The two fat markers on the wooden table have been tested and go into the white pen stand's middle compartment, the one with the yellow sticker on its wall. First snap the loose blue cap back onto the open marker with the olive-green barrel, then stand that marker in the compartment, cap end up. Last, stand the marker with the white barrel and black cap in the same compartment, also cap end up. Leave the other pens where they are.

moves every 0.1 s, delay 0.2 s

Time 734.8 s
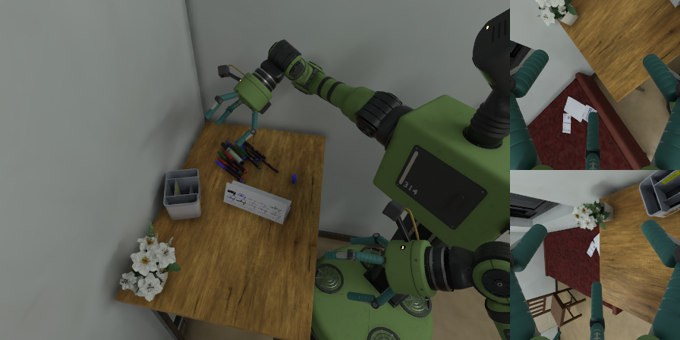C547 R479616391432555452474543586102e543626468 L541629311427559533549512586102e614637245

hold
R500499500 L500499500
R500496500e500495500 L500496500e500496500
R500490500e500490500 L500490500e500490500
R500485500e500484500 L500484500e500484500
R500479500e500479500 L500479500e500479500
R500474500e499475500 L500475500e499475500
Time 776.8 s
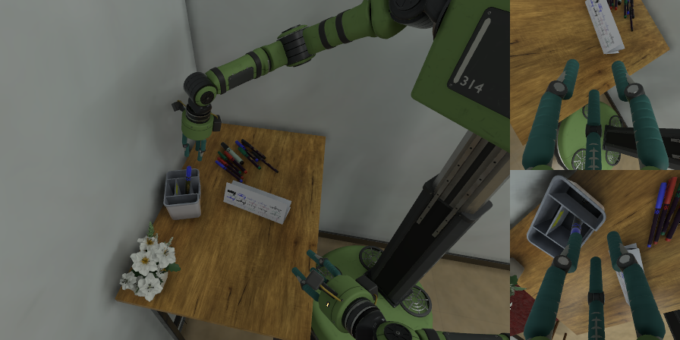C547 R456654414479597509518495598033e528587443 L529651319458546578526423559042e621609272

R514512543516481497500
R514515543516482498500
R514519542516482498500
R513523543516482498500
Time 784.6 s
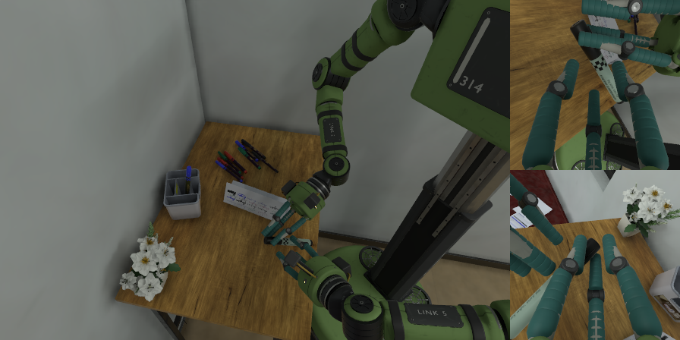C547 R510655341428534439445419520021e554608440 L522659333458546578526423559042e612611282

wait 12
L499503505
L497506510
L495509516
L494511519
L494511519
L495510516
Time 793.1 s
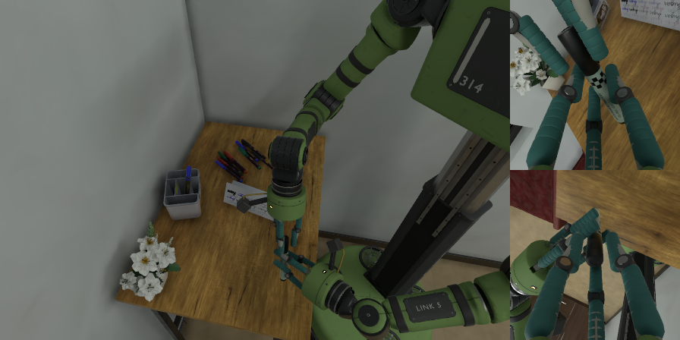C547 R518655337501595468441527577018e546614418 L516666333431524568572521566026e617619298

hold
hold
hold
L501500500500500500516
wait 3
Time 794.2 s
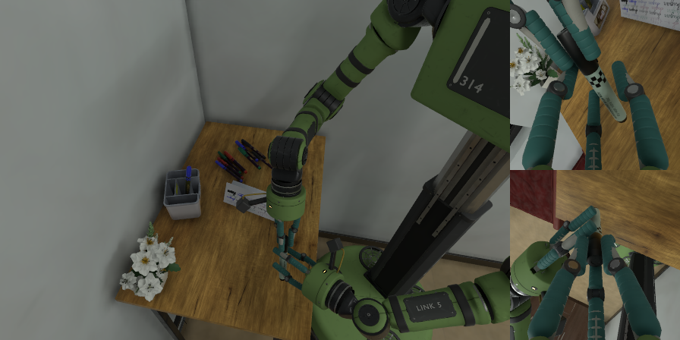C547 R518655337501595468442527577017e546614418 L517666332431524568572521566042e619619298

R482491516502510500500e499498505 L524492476
R473487524503515500500e497497507 L523492478
R465484530504519501500 L516494485
R460482535504522501500 L509497491
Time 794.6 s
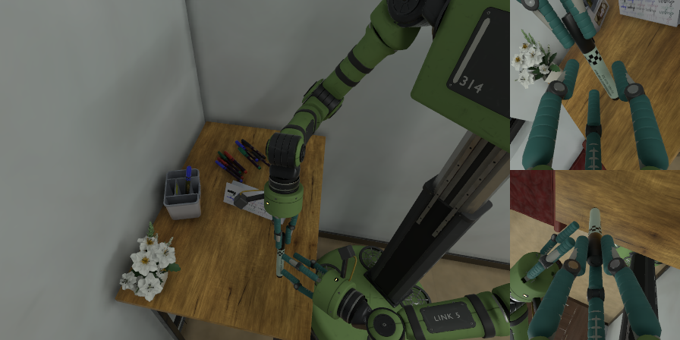C547 R514654340499595469447526581017e546613419 L524663326431524568572521566042e627619292

R458482536505523501500
R457483537505523501500
R458485537505523501500e490492505
R458487537505524501500e491493504
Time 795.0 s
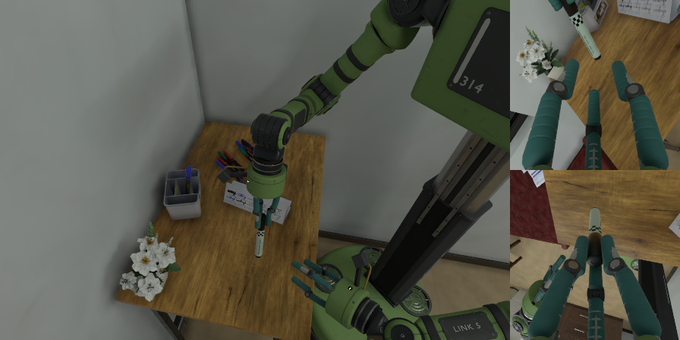C547 R501648351491596475468521592017e542610423 L527662323431524568572521566042e630619291

R458490537504524502500e491493503
R457492537505524502500e489492502
R457495537505523501500e488492501
R457497538505523501500e487491499
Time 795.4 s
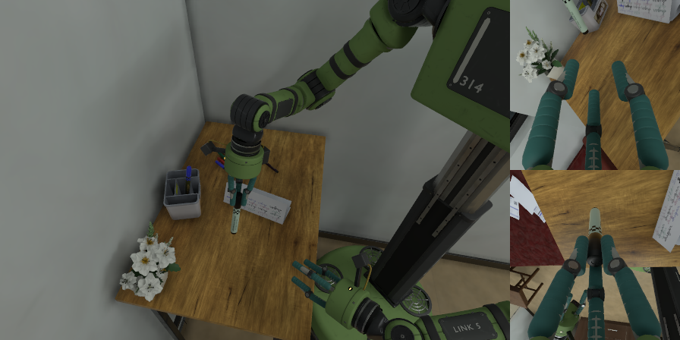C547 R487644363484597483494516599017e539608424 L527662323431524568572521566042e630619291

R457498538504523501500e486491499
R458499538504523502500e486490498
R458499537504523502500e484490496
R459499536505523502500e483489493
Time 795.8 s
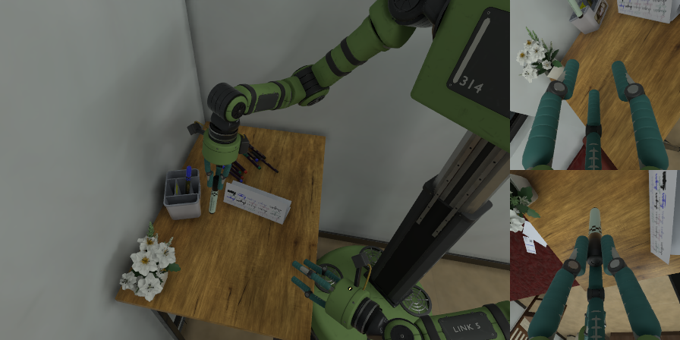C547 R472643375480598493520511597017e534605424 L527662323431524568572521566042e630619291

R464499532504520501500
R471499526503516501500
R480500518502511501500
R489500510
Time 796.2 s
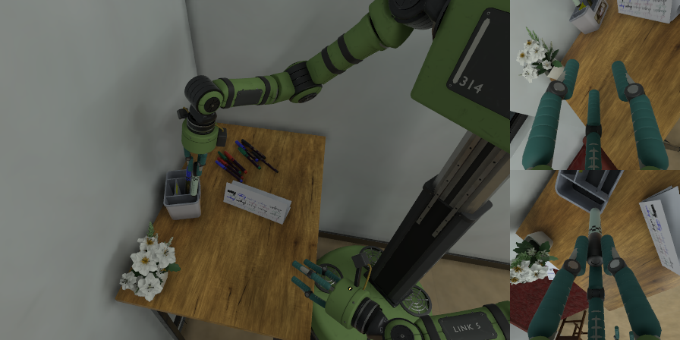C547 R459642387478598503544507589017e529601421 L527662323431524568572521566042e630619291

hold
hold
hold
R499507501
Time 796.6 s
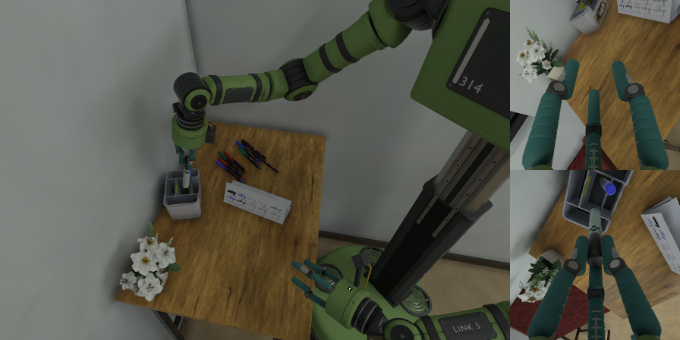C547 R455642390477597506551506586017e527600421 L527662323431524568572521566042e630619291

R497515503
R494528504500501500500
R491536504
R491541503
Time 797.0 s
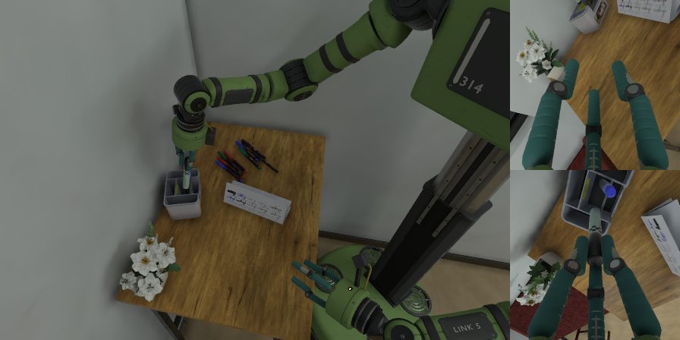C547 R454646391478597506551506586017e528600420 L527662323431524568572521566042e630619291

R492540502
R495536500
R497531499
R498524499
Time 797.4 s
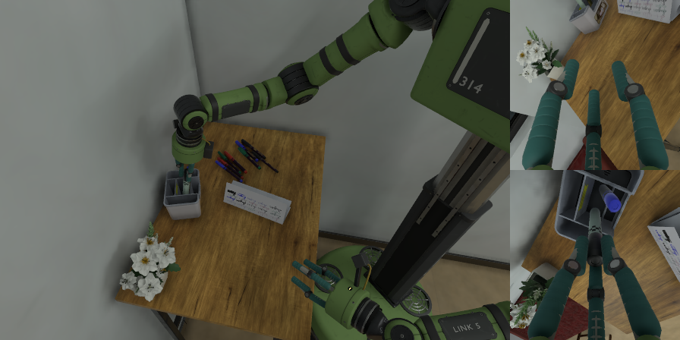C547 R451660392478597506551506586017e528601417 L527662323431524568572521566042e630619291

R499518499
R499511500
hold
hold
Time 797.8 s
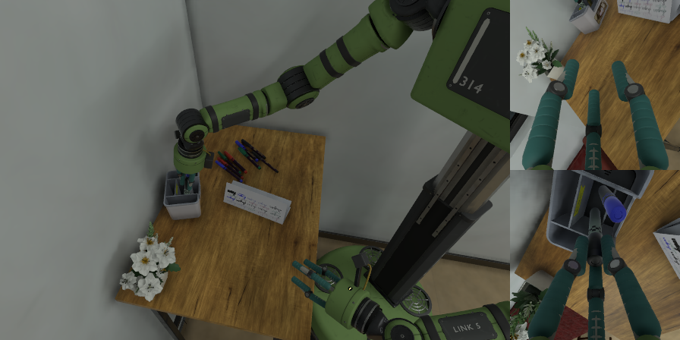C547 R451667392477597506551506586017e528602415 L527662323431524568572521566042e630619291

hold
R500500500501500500516
hold
hold
hold
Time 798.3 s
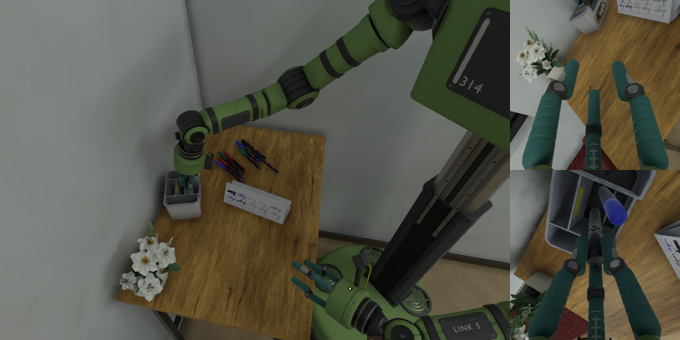C547 R451667392477597507551506586026e527602414 L527662323431524568572521566042e630619291

R501498500
R502491499
R504482499
R508468498
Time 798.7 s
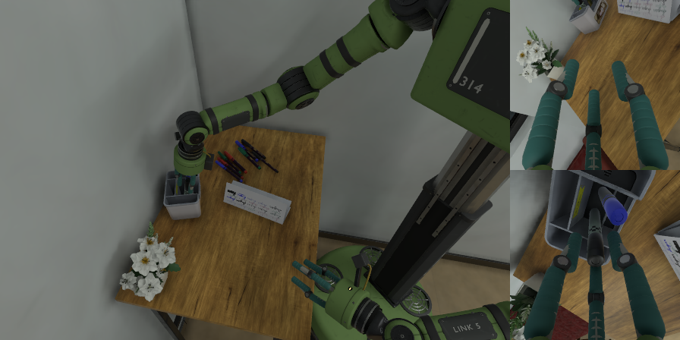C547 R451667392477597507551506586033e528602415 L527662323431524568572521566042e630619291

R514458498e507502515
R524455499
R533460501
R533470502
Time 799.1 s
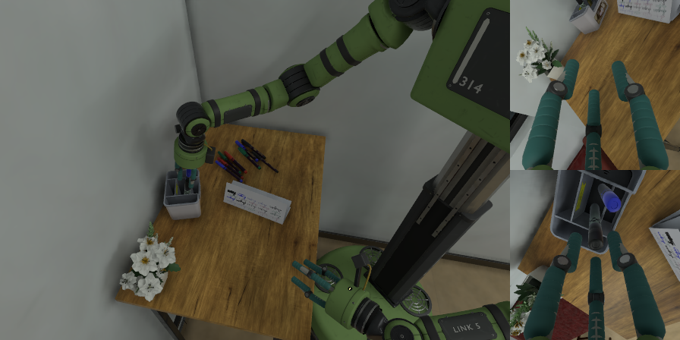C547 R454657391477597507551506586033e530603420 L527662323431524568572521566042e630619291

R528479502
R517489502
hold
R503499500
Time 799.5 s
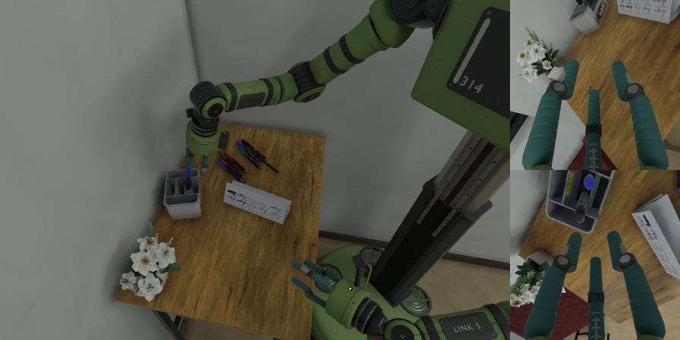C547 R464646392477597507551506586033e534604426 L527662323431524568572521566042e630619291

hold
hold
R500500500
hold
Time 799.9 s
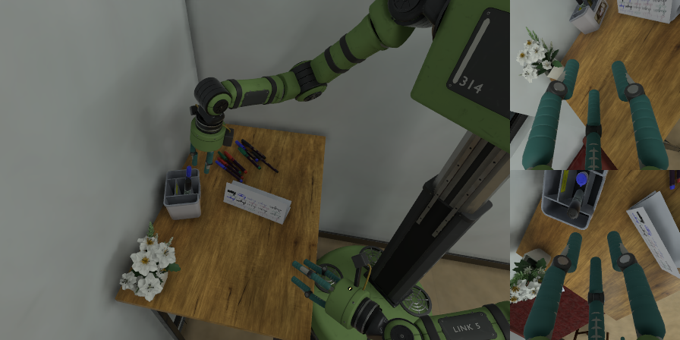C547 R465646392477597507551506586033e535604426 L527662323431524568572521566042e630619291

hold
hold
hold
hold
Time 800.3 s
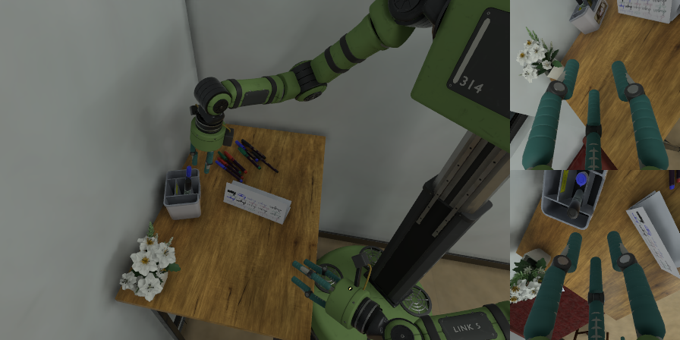C547 R465646392477597507551506586033e535604426 L527662323431524568572521566042e630619291

hold
hold
